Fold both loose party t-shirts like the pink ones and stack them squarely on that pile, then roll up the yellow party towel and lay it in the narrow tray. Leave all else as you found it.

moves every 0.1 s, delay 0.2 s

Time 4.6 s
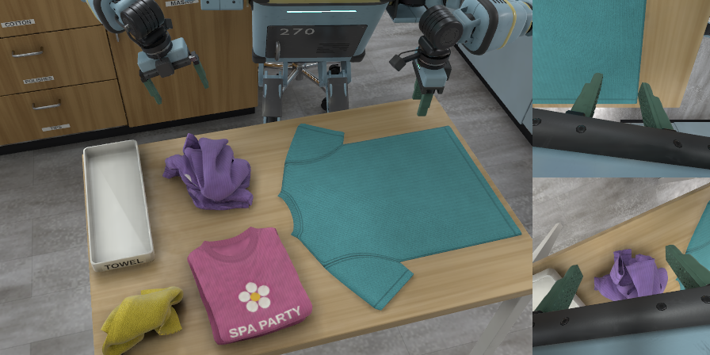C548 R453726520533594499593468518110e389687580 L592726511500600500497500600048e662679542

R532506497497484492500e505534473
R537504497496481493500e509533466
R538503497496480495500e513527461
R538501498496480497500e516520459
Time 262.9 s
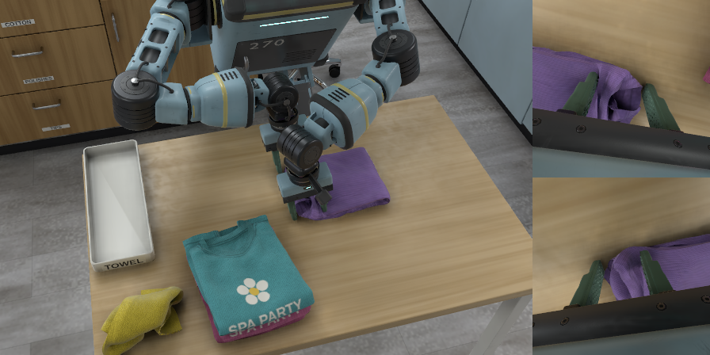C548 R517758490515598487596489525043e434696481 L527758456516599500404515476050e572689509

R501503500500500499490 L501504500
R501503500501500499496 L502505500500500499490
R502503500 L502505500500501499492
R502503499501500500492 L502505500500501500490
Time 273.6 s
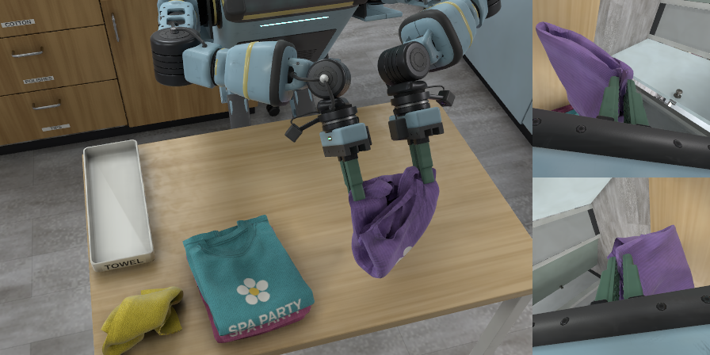C548 R541697413525569432477573565007e458670482 L575697425525568431523427436008e608659524

L500500499499499500500
hold
hold
hold
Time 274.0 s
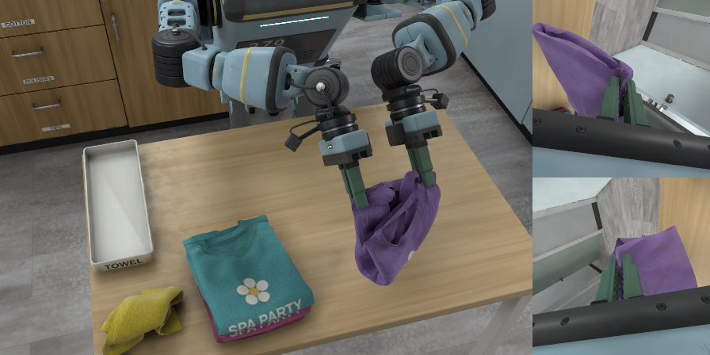C548 R542697411527567431475574562007e458670482 L575697424527567431525426438008e607659523

hold
B500499500
B501496500
B502491500
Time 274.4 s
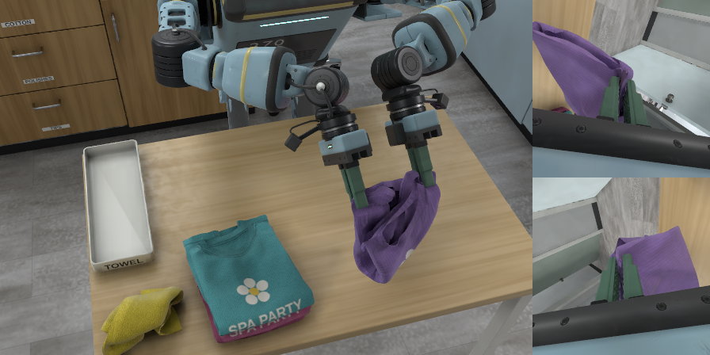C548 R542697411527567431475574562007e458670482 L575697424527567431525426438008e607659523

R499500499 L499500499 B503486500
B504482500
B505478500
B506475500
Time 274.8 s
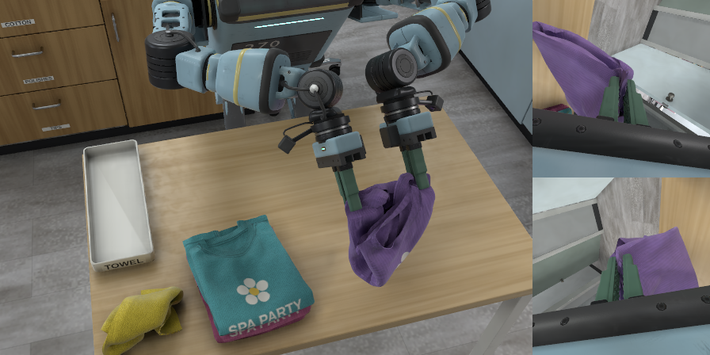C548 R538697408527567431475574562007e455670480 L571697422527567431525426438008e604659522

B507471500
B507468499
B508466499
B508465500
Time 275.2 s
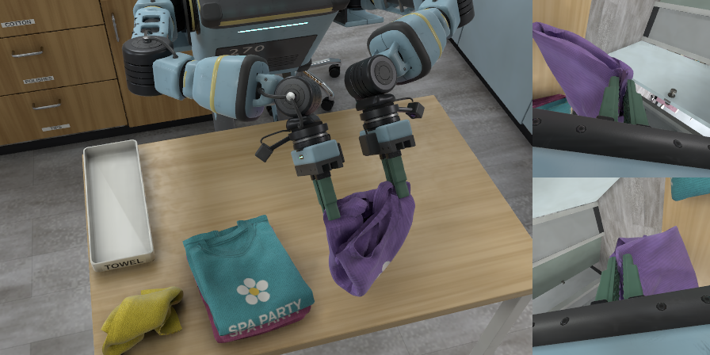C548 R525697402527567431475574562007e442670474 L559697415527567431525426438008e590659515

B508463500
B508463500
B509463500
B509463500
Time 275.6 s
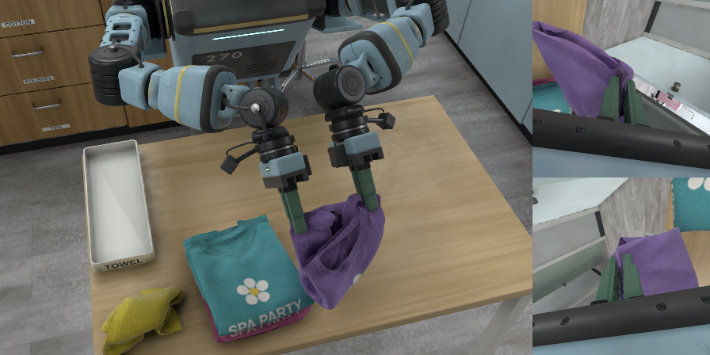C548 R513697396527567431475574562007e431670468 L546697409527567431525426438008e579659509

B508464499
B508466499
B507469500
B506472500
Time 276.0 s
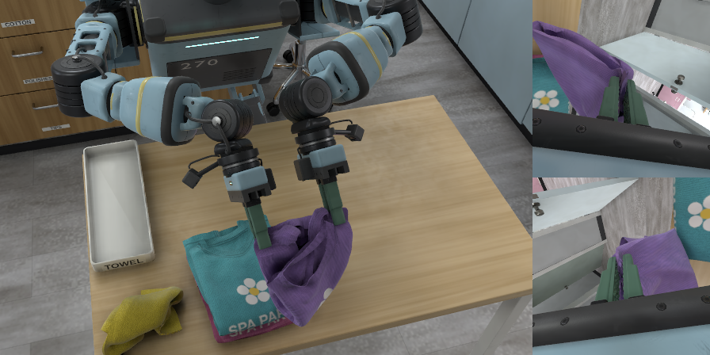C548 R496697387527567431475574562007e412670459 L529697401527567431525426438008e561659500

B506475500
B505478500
B504482500
B503487500
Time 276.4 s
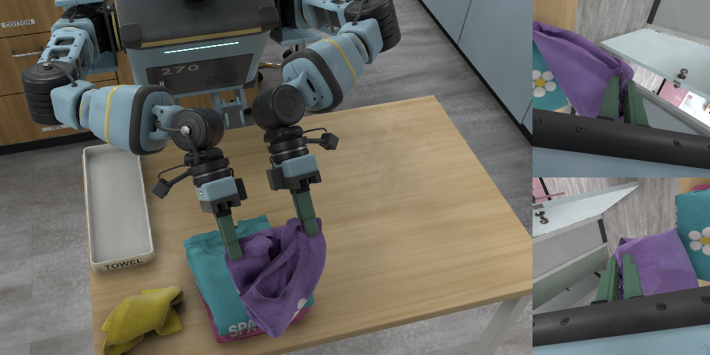C548 R487697383527567431475574562007e404670455 L520697396527567431525426438008e553659496

B502491500
hold
hold
hold
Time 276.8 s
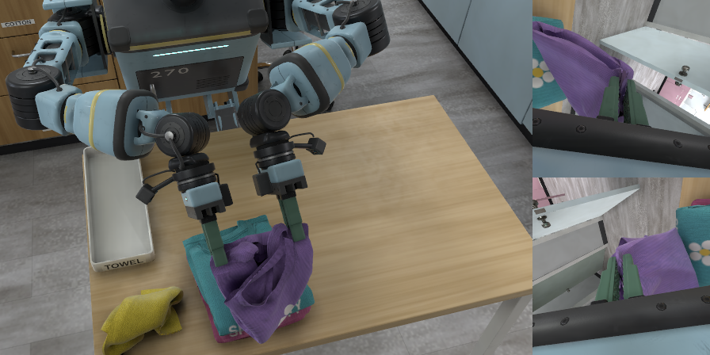C548 R482697380527567431475574562007e398670452 L515697394527567431525426438008e547659493

hold
hold
hold
hold
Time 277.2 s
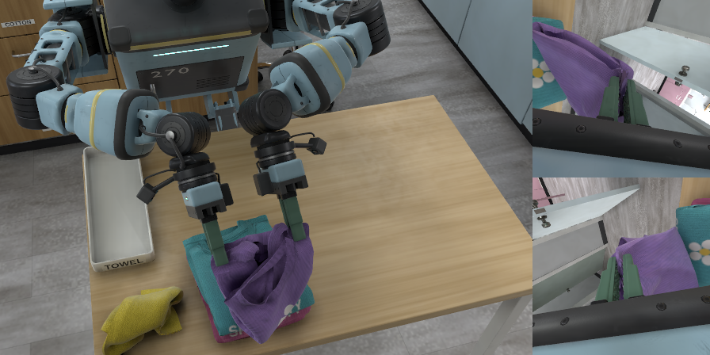C548 R482697380527567431475574562007e398670452 L515697394527567431525426438008e547659493

hold
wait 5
R499501500500502500500 L500501498500502500500
R498502500500504500500 L500502495500504500500
R498503500500506500500 L500503492499506500500
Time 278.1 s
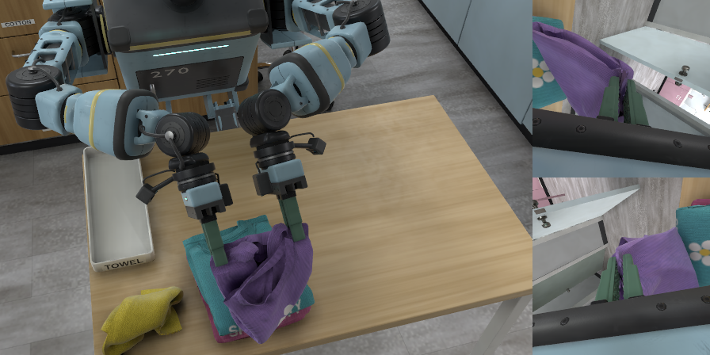C548 R482697380527567431475574562007e398670452 L515697394527567431524426438008e547659493

R497503500500507500500 L500503491499507500500
R497504499500508500500 L500504490500508500500
R497504499500509500500 L499504489500509501500
R497505500500509500500 L498504488499509501500
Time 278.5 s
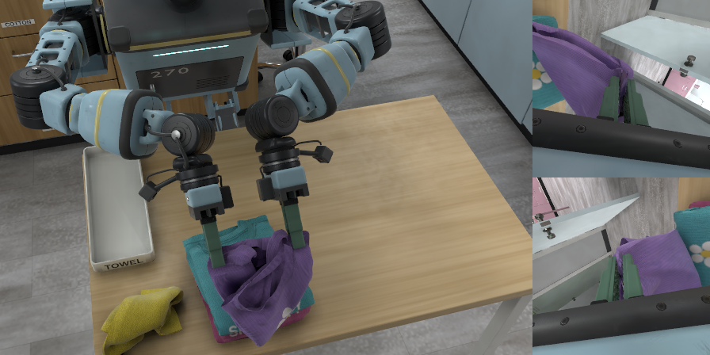C548 R481698380520567429482574564007e400670452 L515698390521567428518426436008e548661493

R496505500500509500500 L499504488499509500500
R497505500500509500500 L498504489500509500500
R497504500500509500500 L498504489500509500500
R497504500500509500500 L498504489499509500500
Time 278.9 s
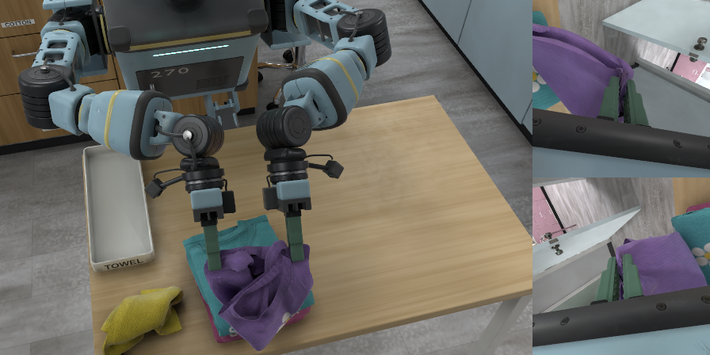C548 R479700380510567426491574566007e403670453 L515700385510567426509426434008e549665492

R498504500500508500500 L499503490499508500500
R499503500500506500500 L499502492499506500500
R499502499500505500500 L498502494499505500500
R499501500
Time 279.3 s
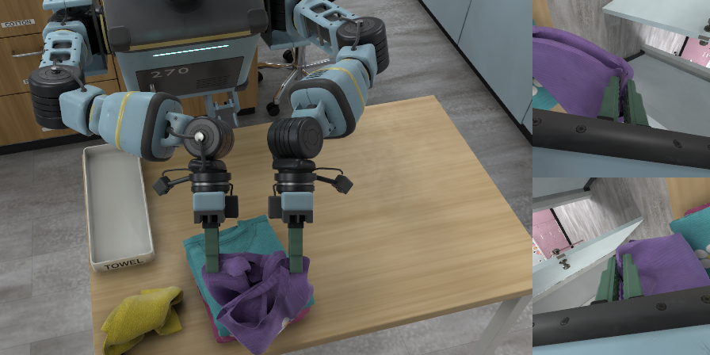C548 R478702380501567426500574567007e408670453 L514702380500567426500426433008e549669490

L499501499500501500500
hold
L500500500
hold
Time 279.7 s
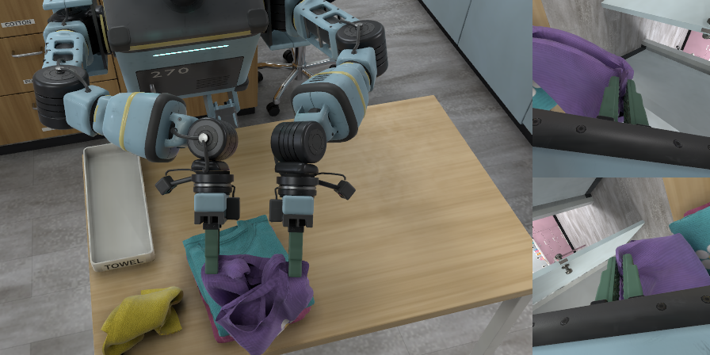C548 R478702380499567426501574567007e409671454 L514702379498567425499425433008e548670490

hold
hold
R501499500 L501499500
hold
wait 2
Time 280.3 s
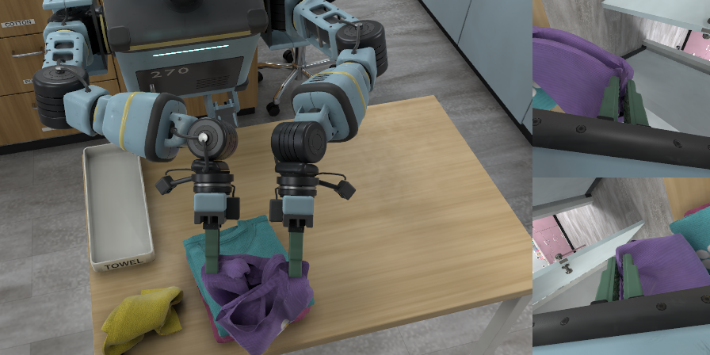C548 R478702380499567426501574567007e409670454 L514702379498567425499425433008e548670490

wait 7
R499498500 L499497500
R499495499 L499494500
R499492499 L499492499
R499490499 L499491499
R499490499 L499490499
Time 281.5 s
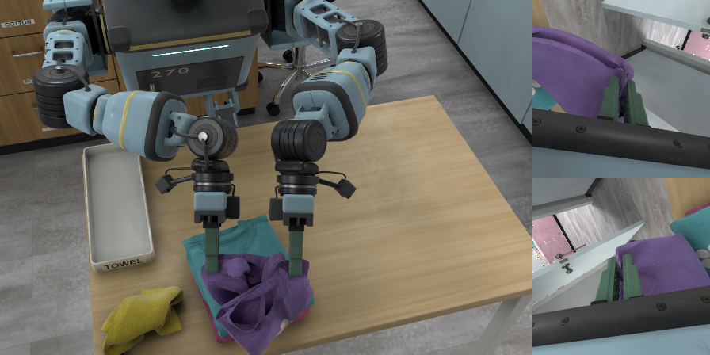C548 R478701380499567426501574567007e409670454 L514701379498567425499425433008e548669490

R499491499 L499490499
R499492499 L499491499
R499493499e501493502 L499493499
R500496500 L499496500
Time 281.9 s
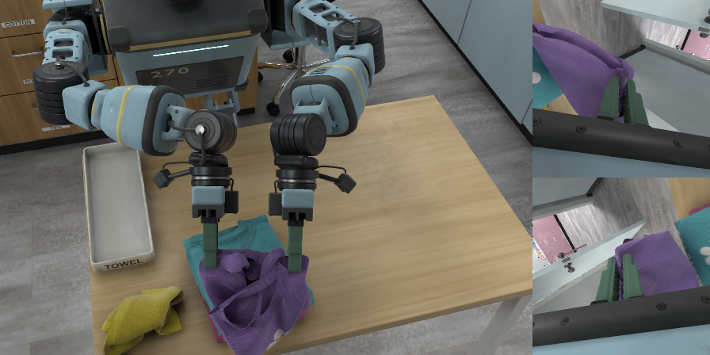C548 R477697380499567426501574567007e409668454 L513697379498567426499426433008e546668489

hold
hold
hold
hold
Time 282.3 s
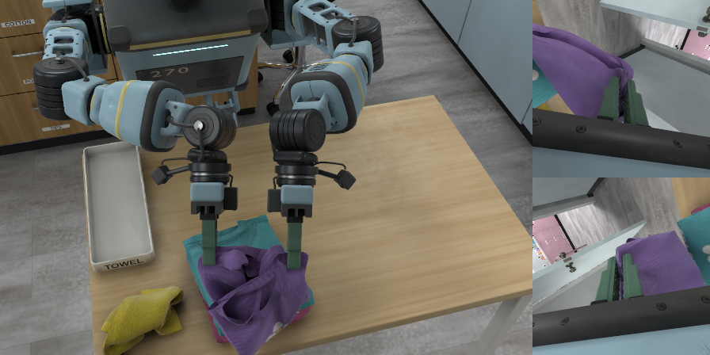C548 R477695379499567426501574567007e410667455 L513695379498567425499425433008e546667489

hold
hold
hold
hold
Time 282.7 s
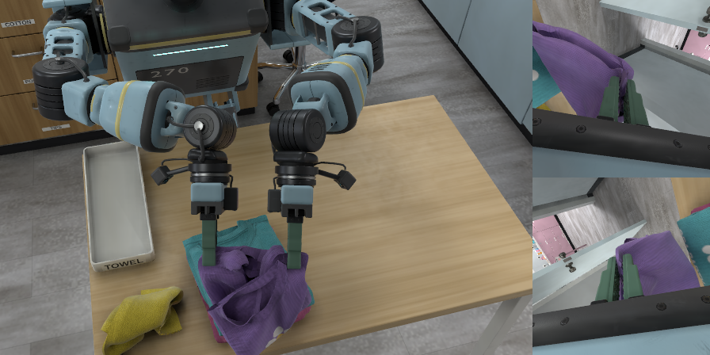C548 R477695379499567426501574567007e410667455 L513695379498567425499425433008e546667489

hold
hold
hold
hold
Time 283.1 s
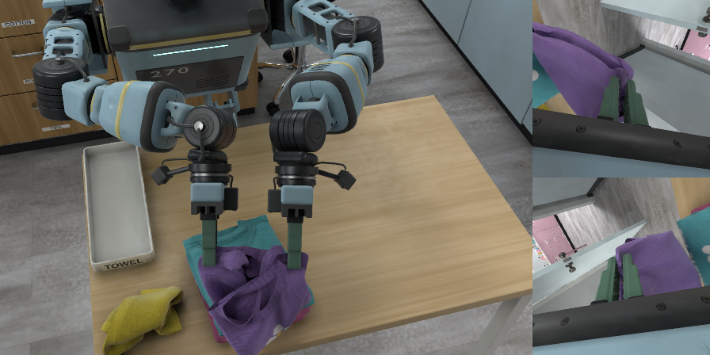C548 R477695379499567426501574567007e410667455 L513695379498567425499425433008e546667489

hold
hold
hold
R500503501500501500500 L500503500500501500500
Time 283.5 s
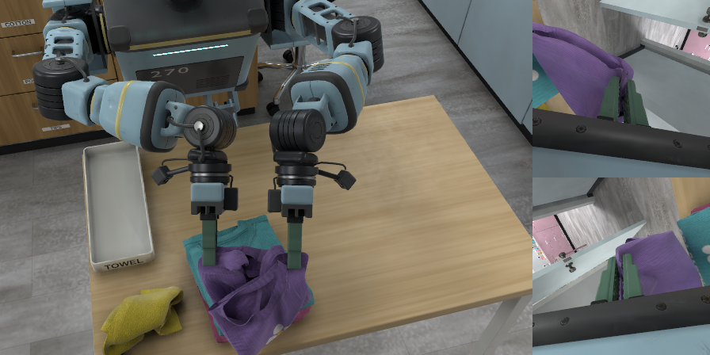C548 R477695379499567426501574567007e410667455 L513695379498567426499425433008e546667489

R500506502500502500500 L500506500500502500500
R500509504500502500500 L500508501500502500500
R499510505499502500500 L500509502500502500500
R499510505 L500511503
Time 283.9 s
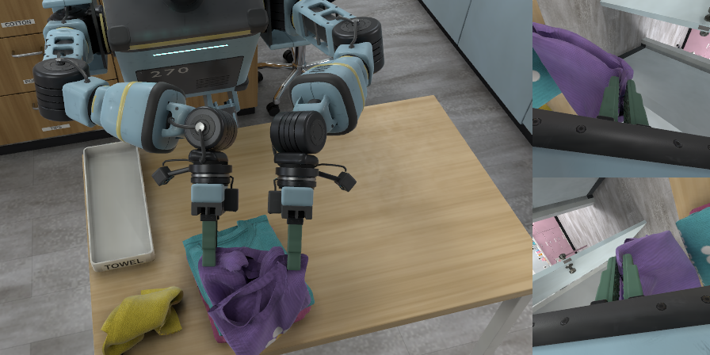C548 R477697380498567426503574567007e410668455 L513697379497567426498426433008e547669489

R499510505500501500500 L500511504500501500500
R499510505501500500500 L499510506500500500500
R498510506501498500500 L499509509500498500500
R498509508501497500500 L498508513501497500500e506493505
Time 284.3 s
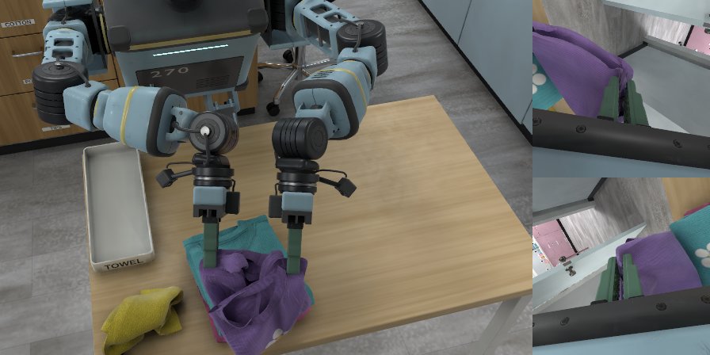C548 R477701382496567425504575566007e409669454 L513701380496567426497426433008e549670490

R498508510501495500500 L498508516501496500500e507492506
R497508511501494500500 L498508518501494499500
R497509511501494500500 L498509519502493500500
R497511512502494500500 L496510520502493500500
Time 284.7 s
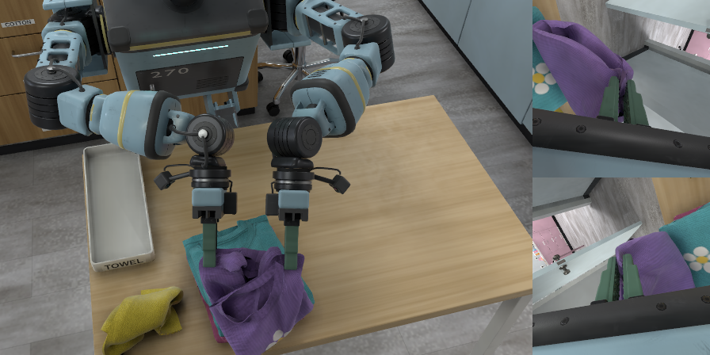C548 R476705385500568426500574568007e404670453 L512705385499568426500426432008e552668492

R497511512502493500500 L496511520502494500500
R497512512502493500500 L496513520502494500500
R496514513502494500500e486501499 L496515520502494500500
R496517514503494501500 L495517521503494500500
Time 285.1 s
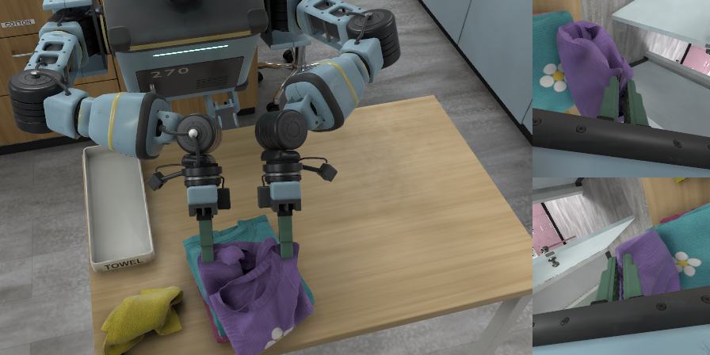C548 R475710391508569428493572569007e396672451 L511710395507570428507428431008e555667494

R496518515503494501500 L495518522503494500500
R496519514503494501500 L495519523503494501500e502500501
R496520514503494501500 L495520522503494501500e500502499
R496519514504495500500 L494520521504494501500e503518496
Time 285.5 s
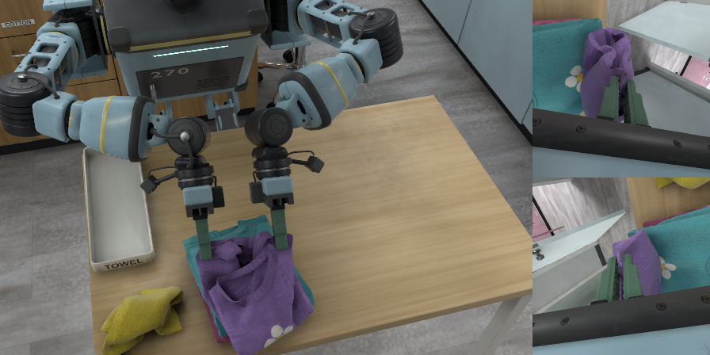C548 R473716396513572432487570570007e391673451 L509716403513572431513430429008e556667495

R496519514504495501500 L494520520504495501500e506537493
R496518513504495501500 L495518518503496501500
R497518513504496501500 L496517517503496501500e505544496
R496518513504497501500 L495517517504496501500e503546497
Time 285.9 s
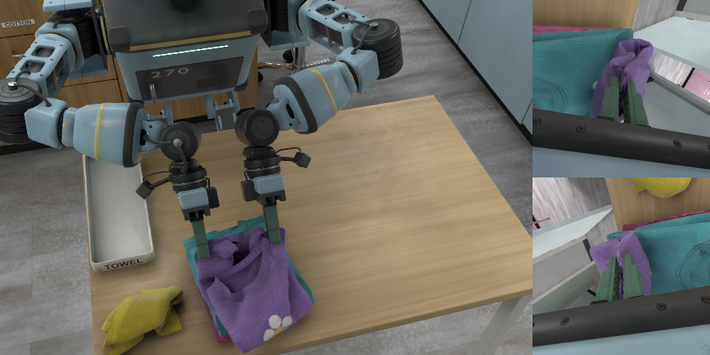C548 R472725402517575436480566573007e386677450 L506725412517575436520434427008e558675493

R497519513504496502500 L496519517504496501500e501541499
R497518513504496502500 L496518516504496501500e499534500
R496517512504497501500 L496518516504496502500e498532501
R496516511504498501500 L495516514504497502500e496529501
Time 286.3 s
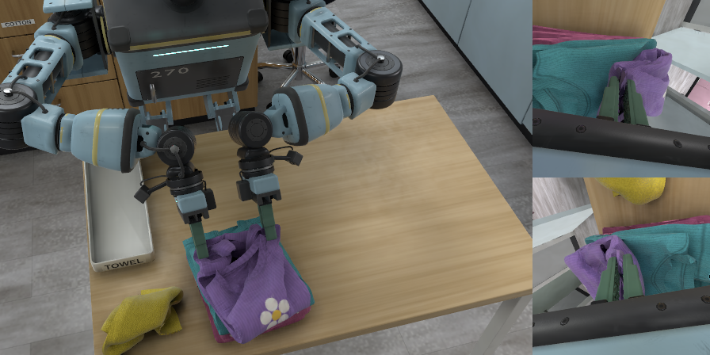C548 R470733408520579442474561575007e384680450 L504732420520579441525438425008e559693492

R497514510504498501500 L496514512504498501500e495525501
R498512508503498501500 L497512510504498501500e496519501
R499509506502498501500 L498510508503498501500e497514501
R499505504 L498505505
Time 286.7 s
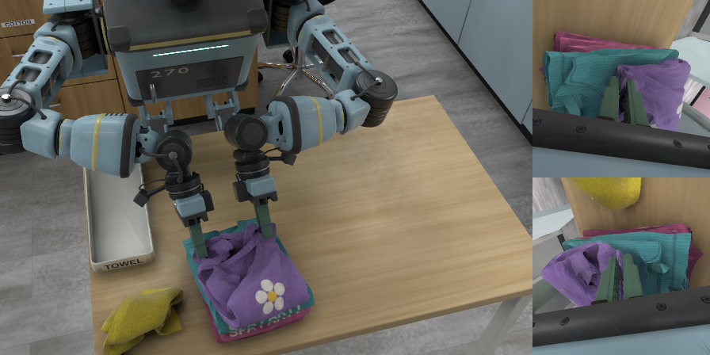C548 R469739413520583447471556577007e382683450 L502739426520582447529443423008e558705493

L499502502
hold
hold
hold
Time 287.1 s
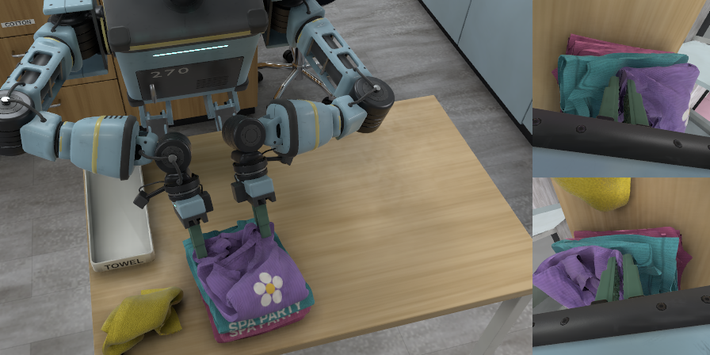C548 R468742415521584449469555578007e381684450 L502742428521584449531445422008e557709493

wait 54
R500501501502500501505
R499502502504500502510
R499502503504500502500
R498501504504500502509
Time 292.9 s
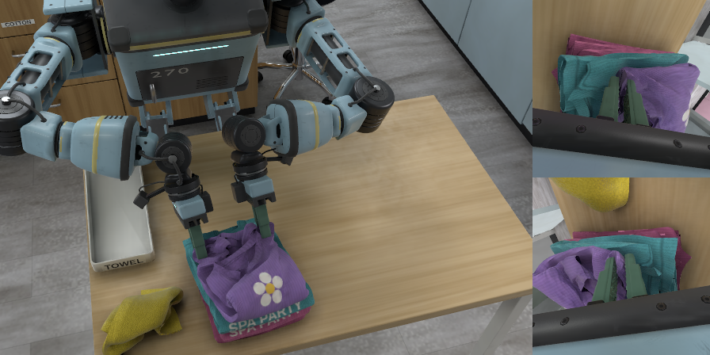C548 R468742415520585451468553579017e381684450 L502742428521584449531445422008e557709493

R498501505505500502500
R497501506504500502500
R496502508504500501500
R495502511504500501500
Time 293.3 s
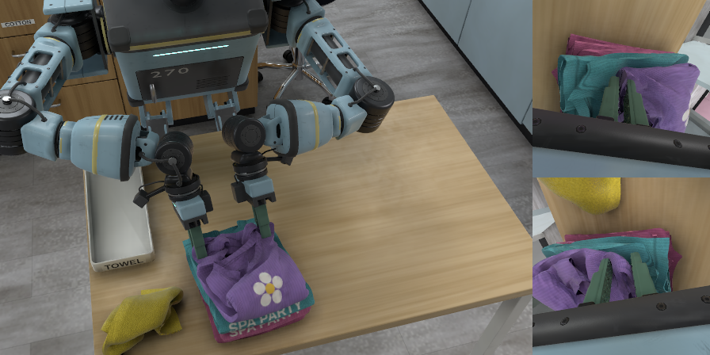C548 R467743417517589457467546582026e382683450 L502742428521584449531445422008e557709493

R494502513504500502500
R494502515504500502503
R495501514503500501500
R496500511502500501500
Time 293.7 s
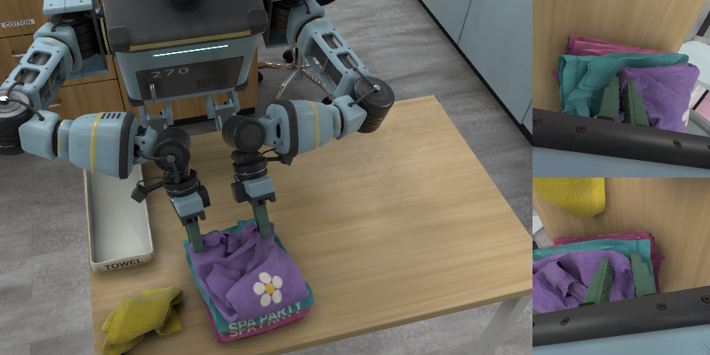C548 R465744422515591462466541585026e381683450 L502742428521584449531445422008e557709493

R499493508497500499500
R501484504491500496505
R503478501488500495500e494487502
R504476499487500495500
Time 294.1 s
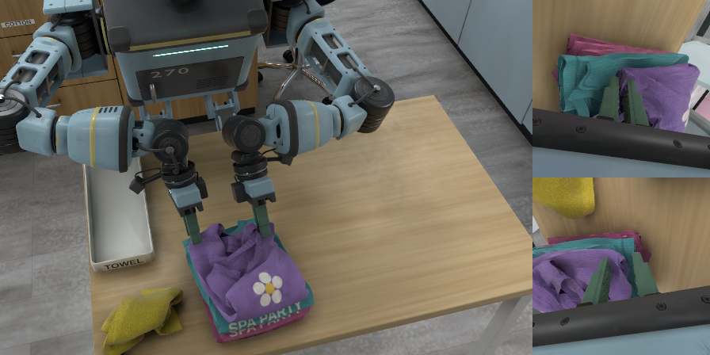C548 R464742426516590460466543584034e379683450 L502742428521584449531445422008e557709493

R505480494488500495500
R507484488489500495500
R509488481489500495500
R510489476488500496504
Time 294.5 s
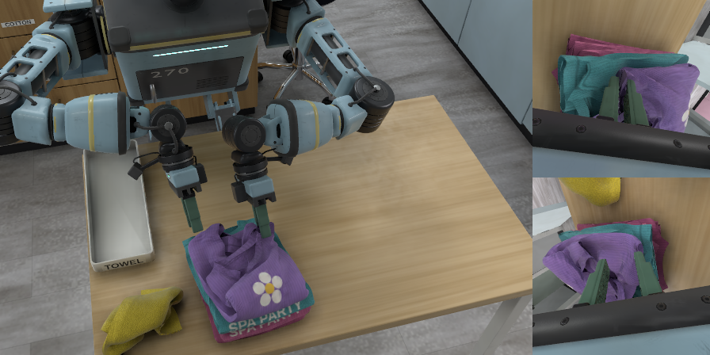C548 R466732424523579443471562573034e377678451 L502742428521584449531445422008e557709493

R510492474488500496500
R509494476489500495500e504502498
R505497485e502500500
R502498495498500499500
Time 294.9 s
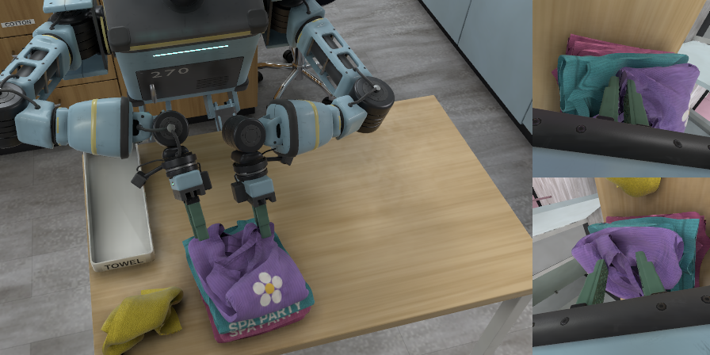C548 R470728414527567431475574563038e379679451 L502742428521584449531445422008e557709493

hold
hold
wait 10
R502504495
R504509491500500500503
